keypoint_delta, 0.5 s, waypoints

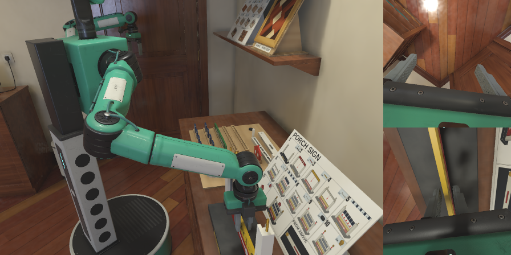R 124 605 545, 0 100 0, 99 0 12, 22. L -377 271 1684, 0 100 0, -67 0 74, 110. Base. Camera 705, -2 44 90, 100 5 0

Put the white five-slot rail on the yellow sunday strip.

R512455519500499501500499501 L499500500501500501501500501 B500501500
